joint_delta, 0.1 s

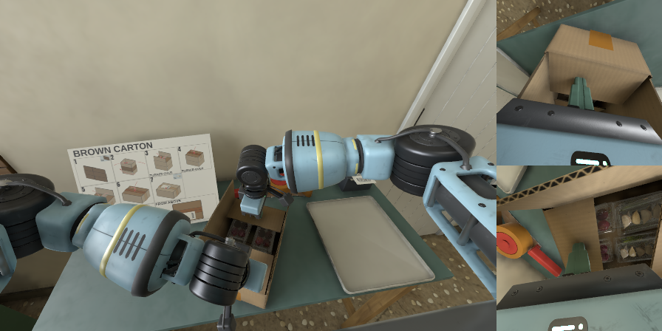R joints 98 22 -104 93 79 -80 11, 476 -98 122, 10 -11 -99, -88 46 -14, 0. L joints 92 13 -106 124 46 -77 91, 327 -40 125, 38 -23 -89, 48 88 -2, 0. Torso joints 506. Base. Head -9 40. Camera 113 -13 621, 76 -11 -64, -15 -99 0

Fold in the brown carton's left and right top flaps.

R494497498499495504502500 L491500492497493502501500 B500500500
